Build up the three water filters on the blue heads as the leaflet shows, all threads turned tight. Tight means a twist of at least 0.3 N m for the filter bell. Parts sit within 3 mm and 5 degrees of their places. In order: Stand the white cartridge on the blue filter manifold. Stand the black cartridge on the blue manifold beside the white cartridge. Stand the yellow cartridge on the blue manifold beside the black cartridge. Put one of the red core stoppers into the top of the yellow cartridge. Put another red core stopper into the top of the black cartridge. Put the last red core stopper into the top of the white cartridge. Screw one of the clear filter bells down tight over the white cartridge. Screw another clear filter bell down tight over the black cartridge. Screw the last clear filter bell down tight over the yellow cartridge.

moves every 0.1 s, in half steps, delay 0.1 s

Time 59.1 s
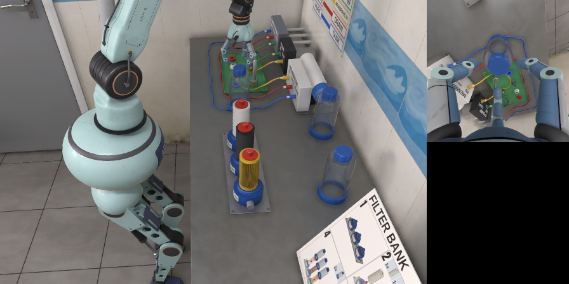C542 R519678555500600500437500578072t500456646i538522646m462522646e465563510

R499530499t500505500i496498500m504498500
R500524500t500505500i496498500m504498500
R500520500t500505500i496498500m504498500
R500514500t500505500i496498500m504498500
R500508500t500505500i496498500m504498500
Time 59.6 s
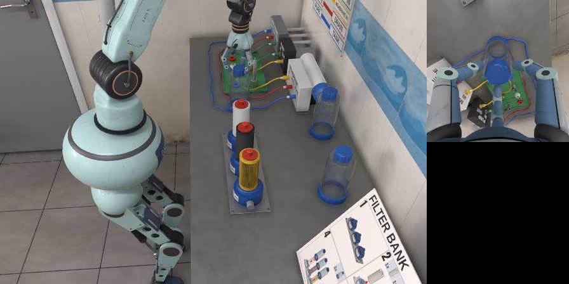C542 R518686555500600500437500578056t500465646i532518646m469518646e468566512

Rt500505500i496498500m504498500
Rt500505500i496498500m504498500
Rt500505500i496498500m499500500
Rt500499500i496497500m499500500
R500498500500498500500t500501500i499499500m502498500
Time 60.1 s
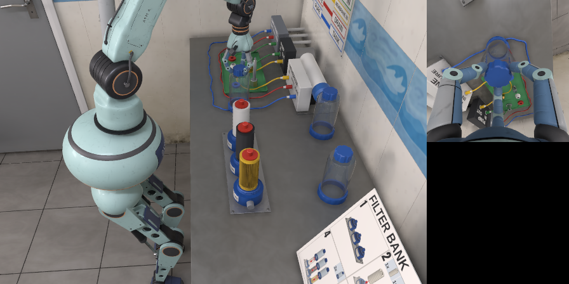C542 R518686555500600500437500578047t500470647i527516647m471517647e468566512

R500488500500490500500t500510496i489493495m514491495
R500474497500480500500t500520492i479487489m525486489
R499452490500472500500t500526489i471484484m530483484
R498430477500468500500t500524489
R498416462500470500500
